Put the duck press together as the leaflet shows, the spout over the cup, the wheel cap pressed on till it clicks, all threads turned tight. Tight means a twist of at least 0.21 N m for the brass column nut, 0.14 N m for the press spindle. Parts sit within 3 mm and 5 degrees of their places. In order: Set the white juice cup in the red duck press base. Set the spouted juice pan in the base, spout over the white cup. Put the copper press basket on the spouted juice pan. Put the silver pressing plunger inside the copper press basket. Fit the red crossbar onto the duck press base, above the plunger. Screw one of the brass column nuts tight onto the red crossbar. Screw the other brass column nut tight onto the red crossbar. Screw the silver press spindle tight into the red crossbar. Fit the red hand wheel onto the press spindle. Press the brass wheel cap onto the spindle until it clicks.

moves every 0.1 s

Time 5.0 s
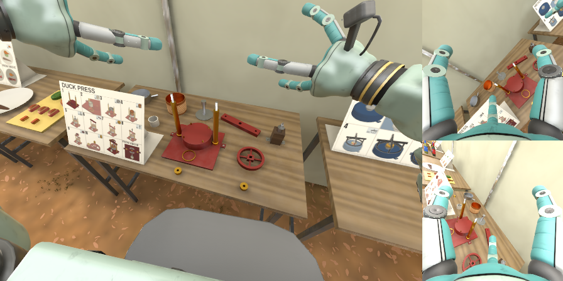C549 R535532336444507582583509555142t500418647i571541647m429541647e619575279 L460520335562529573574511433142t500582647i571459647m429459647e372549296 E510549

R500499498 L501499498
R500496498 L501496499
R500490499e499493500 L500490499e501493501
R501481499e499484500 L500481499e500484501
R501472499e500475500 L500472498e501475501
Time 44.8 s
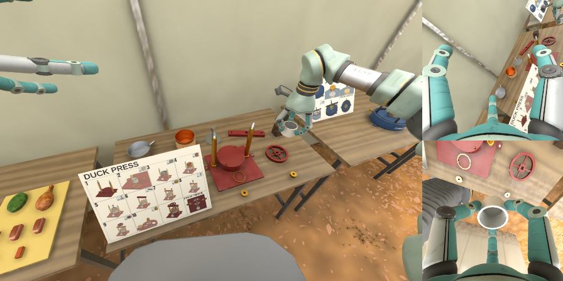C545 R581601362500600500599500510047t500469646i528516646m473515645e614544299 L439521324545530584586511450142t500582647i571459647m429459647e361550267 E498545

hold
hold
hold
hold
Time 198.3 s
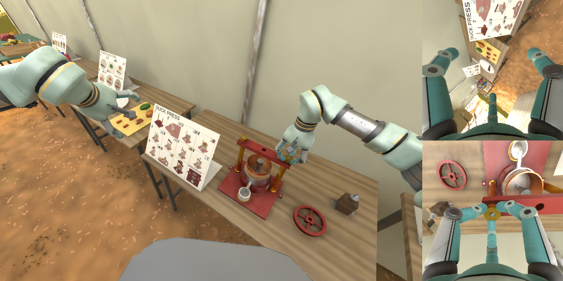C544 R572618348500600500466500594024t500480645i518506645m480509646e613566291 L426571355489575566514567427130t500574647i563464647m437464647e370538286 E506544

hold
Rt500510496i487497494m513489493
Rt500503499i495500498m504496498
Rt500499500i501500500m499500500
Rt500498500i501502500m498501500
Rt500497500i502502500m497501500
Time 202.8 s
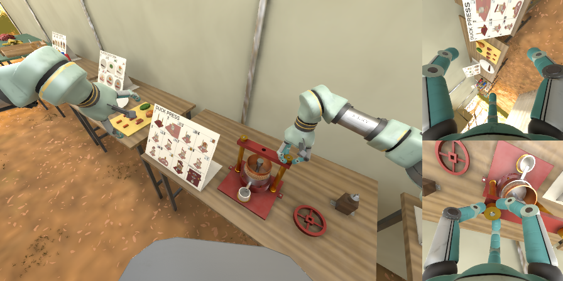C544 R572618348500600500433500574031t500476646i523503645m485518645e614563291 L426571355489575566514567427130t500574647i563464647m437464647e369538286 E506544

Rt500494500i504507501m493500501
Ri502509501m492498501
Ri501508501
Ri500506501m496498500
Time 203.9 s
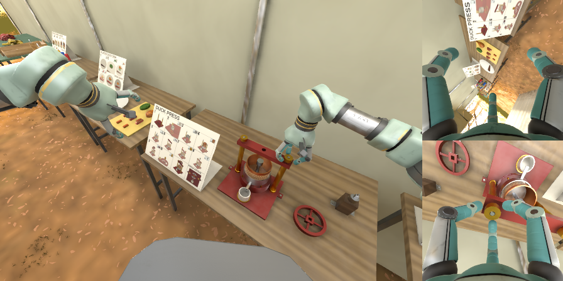C544 R572616348500600499433500574042t500471646i525514646m475515646e614563291 L425571355489575566514567427130t500574647i563464647m437464647e369538286 E506544

R505462497503498499500
R510460495506496498500i503502500
R518466492511493495500
R525475490515490493500
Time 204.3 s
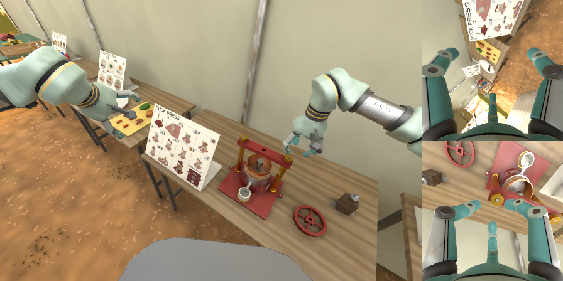C544 R576604347503600508429497570050t500467646i529516647m471516646e617555288 L426571355489575566514567427130t500574647i563464647m437464647e370538286 E506544

R530482489518488492500
R532485489518487491500
R534487488518487490500
R535490488516486489500
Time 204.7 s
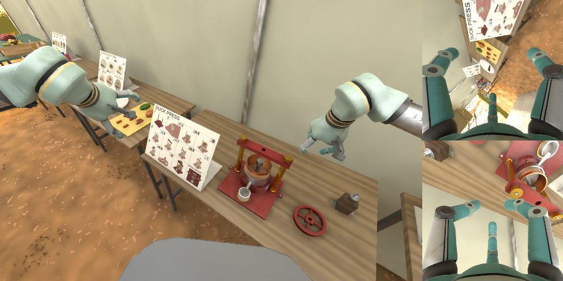C544 R587599344511595530419491557050t500467646i529516647m471517646e627554277 L425571355489575566514567427130t500574647i563464647m437464647e369538286 E506544

R539497487512484489500
R544506486507482489500
R547517486500481491500
R548526486495480492500
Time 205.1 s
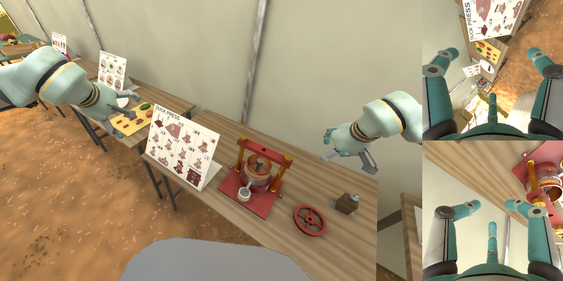C544 R602602340515591540408498538050t500467646i529516647m471517646e635555262 L425571355489575566514567427130t500574647i563464647m437464647e369538286 E506544

R546532488490480495500
R544536489487480496500
R542537489486481498500
R541537489486481498500
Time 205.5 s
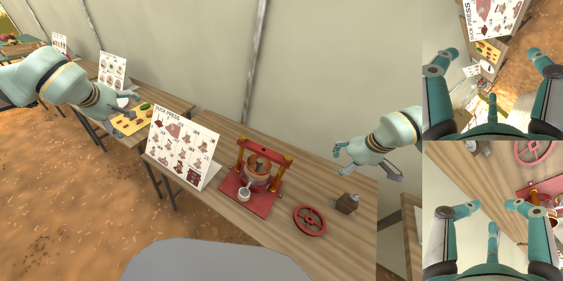C544 R617614336510595529401506515050t500467646i529516647m471517646e638557254 L425571355489575566514567427130t500574647i563464647m437464647e369538286 E506544

R541537489486481499500
R541536489486480500500
R541537489486480501500
R540537489487480501500
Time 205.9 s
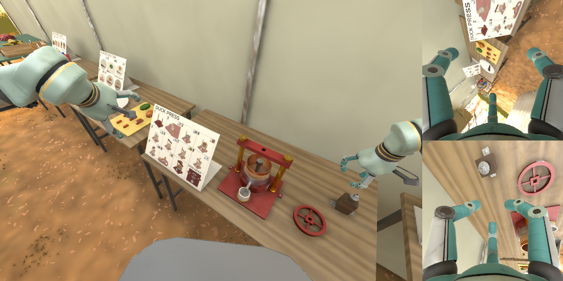C544 R631628332505599514401506491050t500467646i529516647m471517646e638559254 L425571355489575566514567427130t500574647i563464647m437464647e369538286 E506544

R539535490488481501500
R536532490489482502500
R529525492491485502500
R521519494493489502500
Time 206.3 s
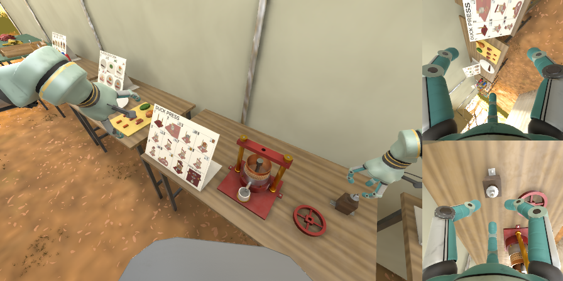C544 R643639329500600502404501470050t500467646i529516647m471517646e636563258 L425571355489575566514567427130t500574647i563464647m437464647e369538286 E506544

R511510496496493501500
hold
hold
hold
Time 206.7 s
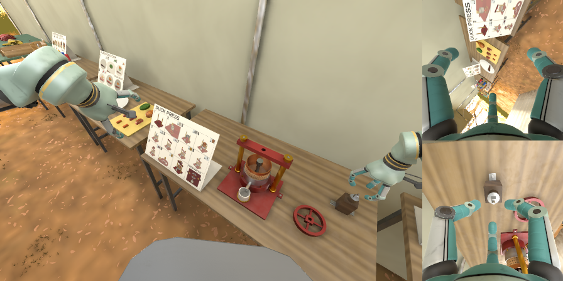C544 R645641328500600499406499466050t500467646i529516647m471517646e635564261 L425571355489575566514567427130t500574647i563464647m437464647e369538286 E506544

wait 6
R498498499
hold
R499498499
hold
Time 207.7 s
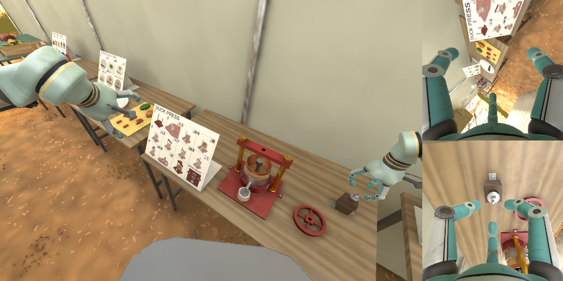C544 R645641328500600499406500466050t500467646i529516647m471517646e635564261 L425571355489575566514567427130t500574647i563464647m437464647e369538286 E506544

hold
R499508497
R500519495501500500500
R500529495
R500533496
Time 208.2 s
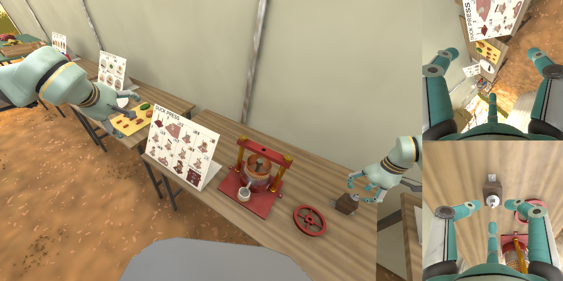C544 R645646327500600500406500466050t500467646i529516647m471517646e635566260 L425571355489575566514567427130t500574647i563464647m437464647e369538286 E506544

R499533498
R499530499
R499519499
hold
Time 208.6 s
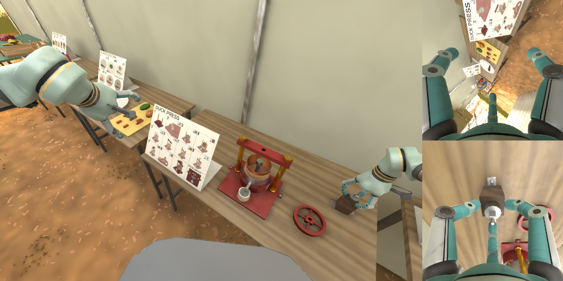C544 R645657327500600500406500466050t500467646i529516647m471517646e632572262 L425571355489575566514567427130t500574647i563464647m437464647e369538286 E506544

hold
Rt500503500i496498500m503498500
Rt500511500i490494500m510494500
Rt500511500i490494500
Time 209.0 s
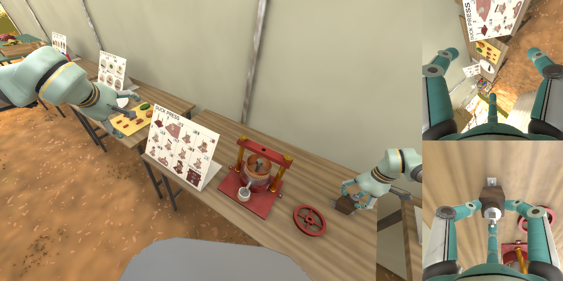C544 R645657327500600500406500466043t500471646i526515647m474515646e633572262 L425571355489575566514567427130t500574647i563464647m437464647e369538286 E506544

Rt500511500i490494500m510494500
Rt500502500i496498499m504498499
Rt500506497i491495495m509495496
Rt500512494i484491491m515491492
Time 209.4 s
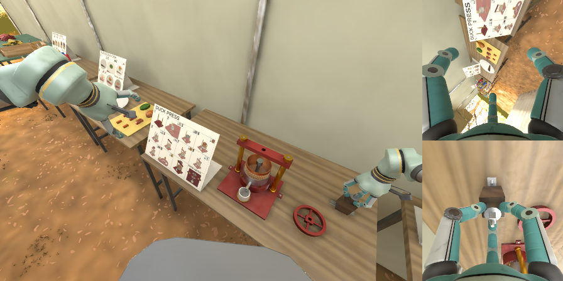C544 R645657327500600500406500466028t500478646i519511647m481511646e633572262 L425571355489575566514567427130t500574647i563464647m437464647e369538286 E506544

Rt500514493i482490489m518490490
Ri483490491
Ri483490491m517491491
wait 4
R499497499
hold
hold
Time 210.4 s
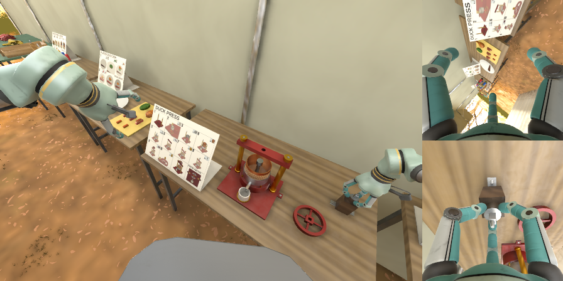C544 R645657327500600500406500466026t500479645i518510646m481510646e632572262 L425571355489575566514567427130t500574647i563464647m437464647e369538286 E506544

R499486499
R499474499
R499457499
R498446499
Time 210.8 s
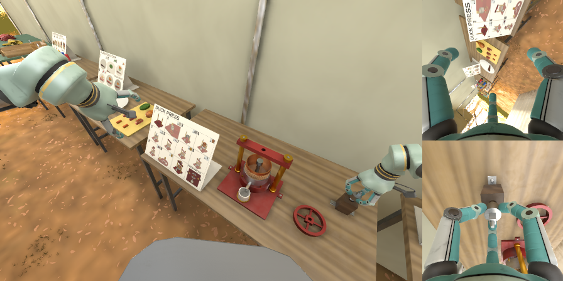C544 R645651327500600500406500466026t500479645i518510646m482510646e634569261 L425571355489575566514567427130t500574647i563464647m437464647e369538286 E506544

R494438500500498500500
R488436503500495500500
R474442508500489500500
R463449513500484500500
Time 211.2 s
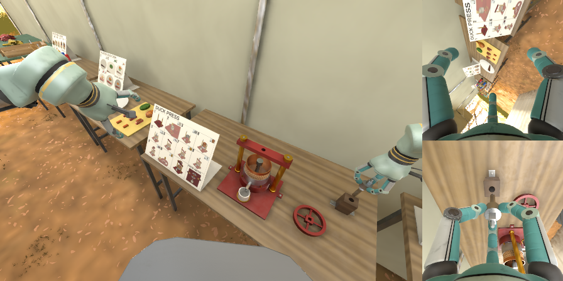C544 R642631329500600501408500462026t500479645i518510646m482510646e636560258 L425571355489575566514567427130t500574647i563464647m437464647e369538286 E506544

R453455516500480500500
R450457517500478500500
R449457517500478500500
R449457517500478500500
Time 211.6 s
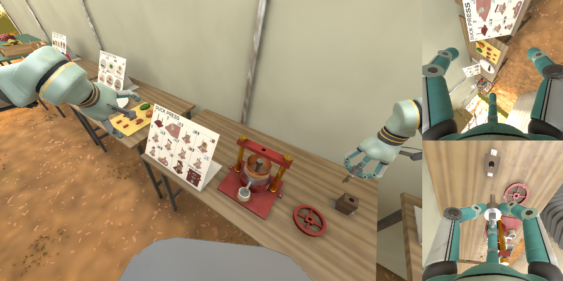C544 R626616334500600501420500440026t500479645i518510646m482510646e635554264 L425571355489575566514567427130t500574647i563464647m437464647e369538286 E506544

R450457517500478500500e484476529
R450457517500478500500
R450457517500478500500
R450458517500478500500
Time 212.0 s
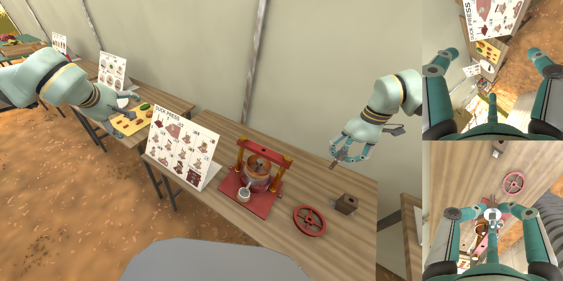C544 R609603341500600501438501421026t500479645i518510646m482510646e629546273 L425572355489575566514567427130t500574647i563464647m437464647e369538286 E506544

R450459517500478500500
R449460517500477500500
R449465518500477500500
R448472518500477500500
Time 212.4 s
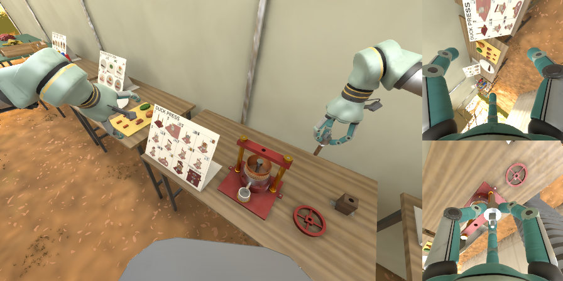C544 R592590347500600501462501408026t500479645i518510646m482510646e621538283 L425572355489575566514567427130t500574647i563464647m437464647e369538286 E506544

R447482518500478500500
R446491518500478500500
R445501519500477500500
R445509519500477501500
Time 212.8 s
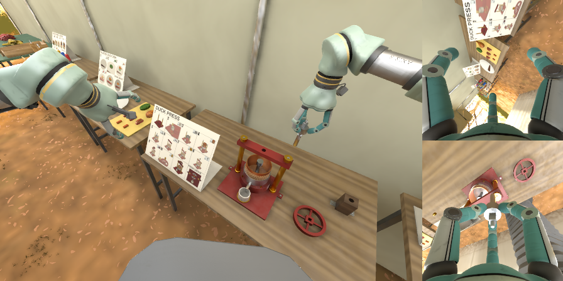C544 R574586354500600500488500401026t500479645i518510646m482510646e609534293 L425572355489575566514567427130t500574647i563464647m437464647e369538286 E506544

R448516518500479501500
R453519516500481501500
R463517512501485500500
R473513508501486500500
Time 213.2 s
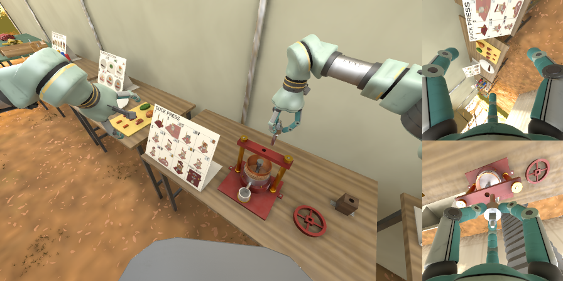C544 R557592361500600500511500401026t500479645i518510646m482510646e597537302 L426572355489575566514567427130t500574647i563464647m437464647e370538286 E506544

R485507503501477500500
R494502501500466500500
R500499499500470500500
hold
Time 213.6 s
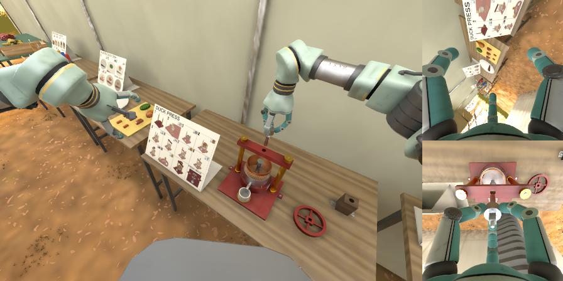C544 R553595362500600500542500409026t500479645i518510646m482510646e594537304 L426572355489575566514567427130t500574647i563464647m437464647e370538286 E506544

hold
hold
hold
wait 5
R501498498m517490490
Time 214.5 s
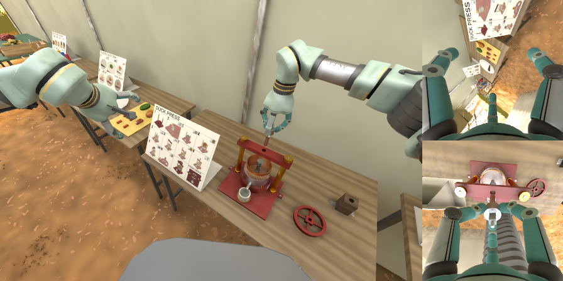C544 R553594362500600500546500411026t500479645i518510646m482510646e594536304 L425572355489575566514567427130t500574647i563464647m437464647e369538286 E506544

R502499498
hold
R502499497
hold
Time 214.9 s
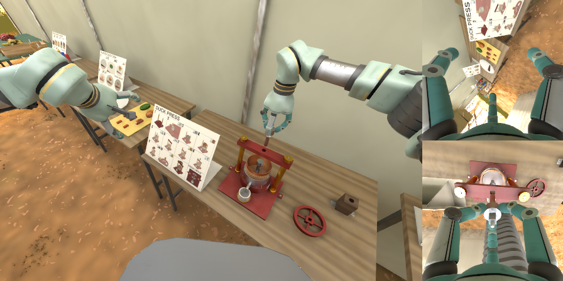C544 R553595362500600500546500411026t500479645i518510646m482510646e594536304 L426572355489575566514567427130t500574647i563464647m437464647e369538286 E506544

hold
hold
R501505498
R501511498
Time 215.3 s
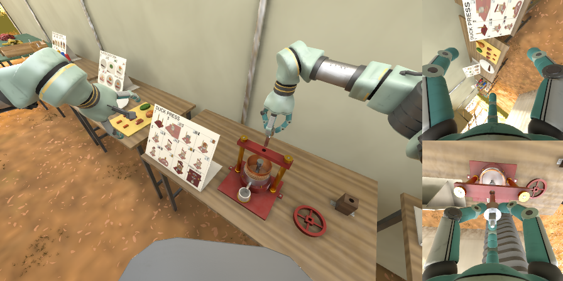C544 R553596362500600500546500411026t500479645i518510646m482510646e595537304 L426572355489575566514567427130t500574647i563464647m437464647e369538286 E506544

R501515498
R501514498
R501512498
R501509498
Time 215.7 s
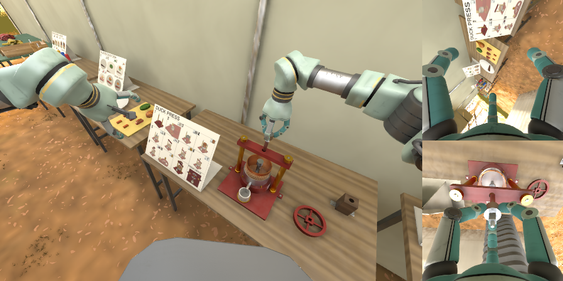C544 R554601362500600500546500411026t500479645i518510646m482510646e595540304 L425572355489575566514567427130t500574647i563464647m437464647e369538286 E506544

R501505498
hold
hold
hold
R500507498
